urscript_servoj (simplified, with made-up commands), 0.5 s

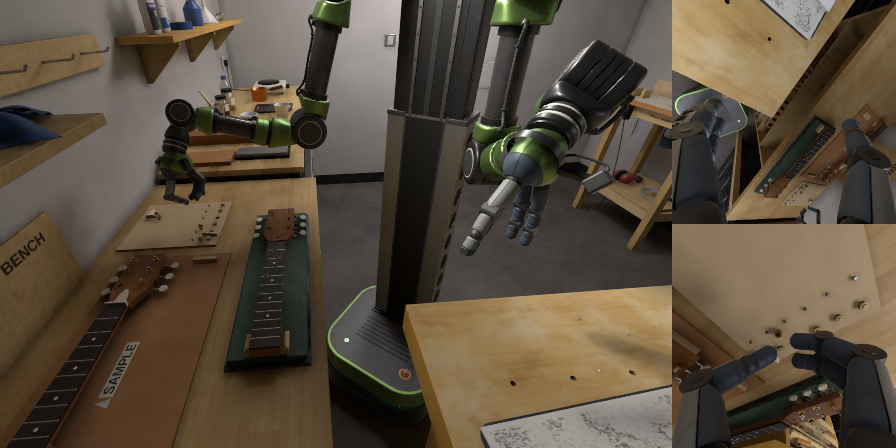R joints 42 7 99 35 -85 133, 459 -466 88, -2 12 -99, -98 -19 0, 13, tips 0 -15 129, 12 14 131, -12 14 131. L joints 32 -3 141 40 -92 149, 441 323 274, 27 -9 -96, 91 -31 29, 126, tips 0 75 145, 12 -74 147, -12 -74 147. Torso joints 756. Base. Camera 880 360 557, -67 -49 -56, -58 81 -2
right: servoj([0.7395, 0.1223, 1.7334, 0.6137, -1.4828, 2.3205])
right: rq_move(229)
right: set_thumb([0.000, -0.015, 0.129])
right: set_index([0.012, 0.014, 0.131])
right: set_middle([-0.012, 0.014, 0.131])
left: servoj([0.5561, -0.0604, 2.4572, 0.7049, -1.6117, 2.5923])
left: rq_move(0)
left: set_thumb([0.000, 0.075, 0.145])
left: set_index([0.012, -0.074, 0.147])
left: set_middle([-0.012, -0.074, 0.147])
set_torso([0.756])
set_base([0.000, 0.000, 0.0000])

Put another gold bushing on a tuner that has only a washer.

right: servoj([0.8135, 0.3644, 1.3542, 0.5167, -1.2542, 2.4063])
right: set_thumb([0.000, -0.016, 0.129])
left: servoj([0.5568, -0.0609, 2.4582, 0.7050, -1.6123, 2.5920])
set_base([0.000, 0.000, -0.0003])
